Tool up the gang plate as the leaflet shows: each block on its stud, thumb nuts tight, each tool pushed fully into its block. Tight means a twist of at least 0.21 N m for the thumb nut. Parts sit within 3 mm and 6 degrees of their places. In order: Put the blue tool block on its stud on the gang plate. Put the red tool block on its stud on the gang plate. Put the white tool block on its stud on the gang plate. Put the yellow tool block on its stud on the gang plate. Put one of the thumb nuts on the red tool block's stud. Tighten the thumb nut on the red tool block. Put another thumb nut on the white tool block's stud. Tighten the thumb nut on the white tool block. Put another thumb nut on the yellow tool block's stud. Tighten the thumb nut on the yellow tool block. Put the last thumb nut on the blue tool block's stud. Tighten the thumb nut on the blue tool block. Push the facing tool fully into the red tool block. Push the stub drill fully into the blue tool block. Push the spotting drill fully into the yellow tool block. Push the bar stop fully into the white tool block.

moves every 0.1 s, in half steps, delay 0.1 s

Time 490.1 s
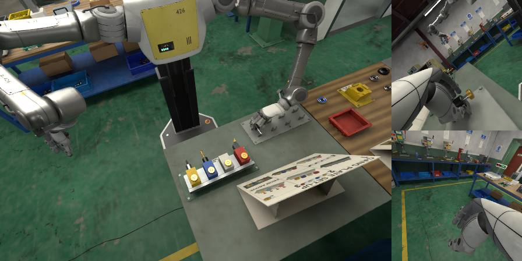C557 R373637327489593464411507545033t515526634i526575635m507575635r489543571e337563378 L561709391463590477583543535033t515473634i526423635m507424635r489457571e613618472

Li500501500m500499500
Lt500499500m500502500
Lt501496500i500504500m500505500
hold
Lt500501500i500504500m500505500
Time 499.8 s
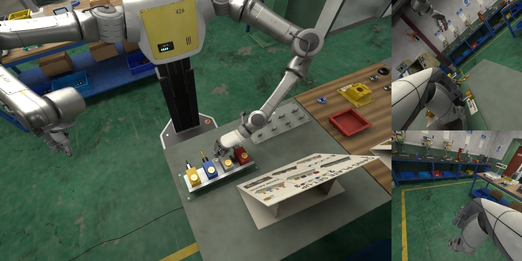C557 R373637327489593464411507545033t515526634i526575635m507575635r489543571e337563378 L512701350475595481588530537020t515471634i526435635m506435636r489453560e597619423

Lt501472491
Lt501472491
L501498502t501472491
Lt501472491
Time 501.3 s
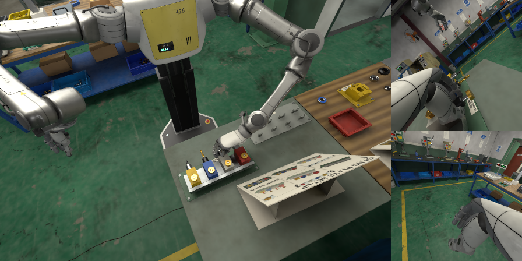C557 R373637327489593464411507545033t515526634i526575635m507575635r489543571e337563378 L512701350475595481588530536022t515473634i526435635m507435636r489453560e597619423

Lt500500499i500499500m500499500
Lt500502500i500497500m500497500
Lt499505500i500492500m500491500r500501503
Lt499504500m500488500r500501505
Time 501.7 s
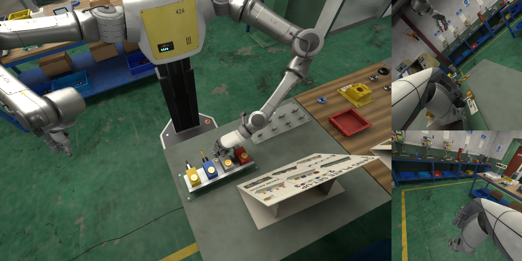C557 R373637327489593464411507545033t515526634i526575635m507575635r489543571e337563378 L512701350475595482588530536025t515474634i526433635m507434635r489453560e597619423

Lt500501500m500487500r500501506
L502498499t500498500i500498500m499490500r500501506
Lt501496500m500498500r500501505
L500496506m500503500r500502504
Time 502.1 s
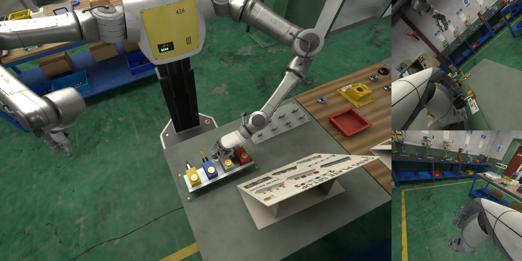C557 R373637326489593464411507545033t515526634i526575635m507575635r489543571e337563378 L512701349475595481588530536038t514477634i526425636m507420635r489455567e597619422

L501490508m500505500
L504480509m500504500
L506470515r500500501
L513456521m500502500
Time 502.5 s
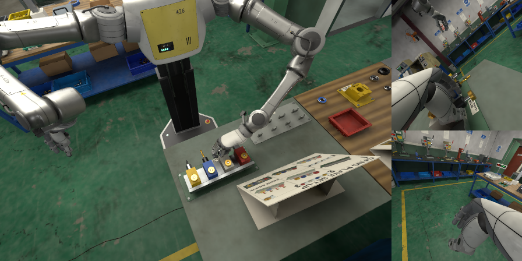C557 R373637327489593464411507545033t515526634i526575635m507575635r489543571e337563378 L512699350475595481588530537034t515474634i526425635m507423635r489456571e598617423

L519444525t500502500i500498500m500499500
L527436530t499506500i500494500m500494500
L536432535t499509500i500491500m500491500
L544430540t498510500i500489500m500489500
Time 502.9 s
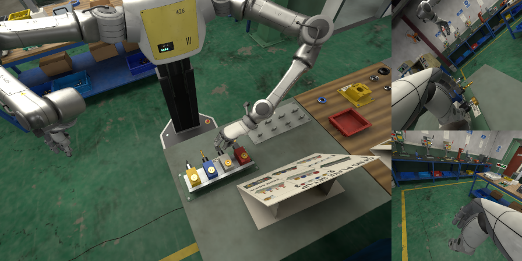C557 R373637326489593464411507545033t515526634i526575635m507575635r489543571e337563378 L516688354475595481588530537037t514476634i526423636m507423635r489456571e603607428

L549428541t498511500i500489500m500489500
L552426542t498510500i500491500m500490500
L552428542t499506500m500494500
L552428542
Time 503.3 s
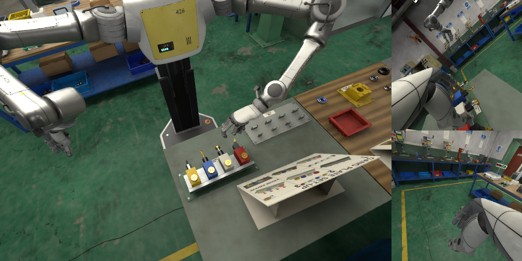C557 R373637327489593464411507545033t515526634i526575635m507575635r489543571e337563378 L526673363475595481588530537064t512489634i526409636m507409635r489456571e609593439

L551428540
L545436536
L537446532
L529462523
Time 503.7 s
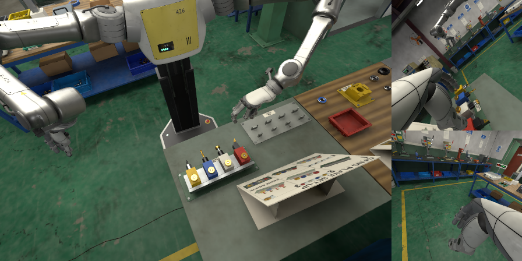C557 R373637327489593464411507545033t515526634i526575635m507575635r489543571e337563378 L536659371475595481588530537069t512492634i526407636m507406635r489456571e613581453

L519474514
L509488507
L502496504
hold
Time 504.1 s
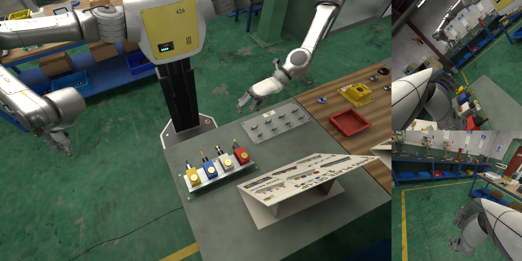C557 R373637327489593464411507545033t515526634i526575635m507575635r489543571e337563378 L541653374475595481588530537069t512492634i526407636m507406635r489456571e613576458

hold
hold
hold
hold
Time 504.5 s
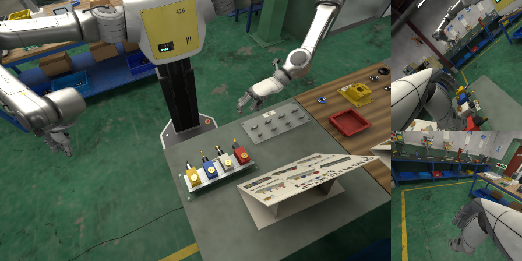C557 R373637327489593464411507545033t515526634i526575635m507575635r489543571e337563378 L541653374475595481588530537069t512492634i526407636m507406635r489456571e613576458

hold
hold
hold
hold
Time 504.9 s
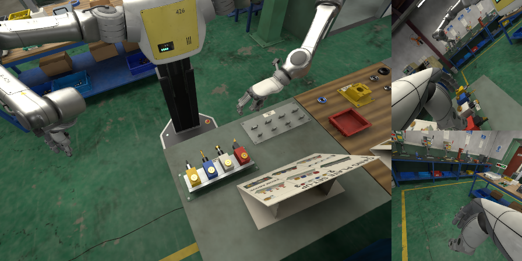C557 R373637327489593464411507545033t515526634i526575635m507575635r489543571e337563378 L541653374475595481588530537069t512492634i526407636m507406635r489456571e613576458

done
